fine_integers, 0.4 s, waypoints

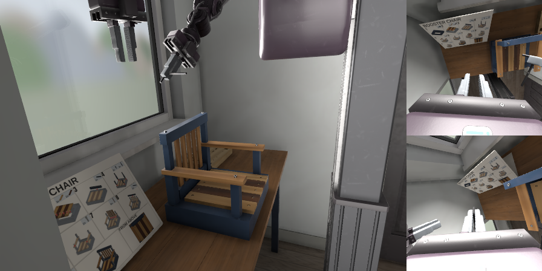R 402 80 525, 25 66 -71, -24 -66 -71, 4. L 395 249 576, 1 -1 -100, -24 -97 1, 20. Base. Camera -5 697 546, 42 -86 -29, -90 -42 -7
40229,7967,52514,-23255,4095,-1854,430,39473,24931,57578,31064,-3809,120,2049,0,0,0

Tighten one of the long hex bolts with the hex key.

41325,6637,52240,-23286,4188,-1728,0,40587,23563,57482,31065,-3822,-38,2049,-532,281,149
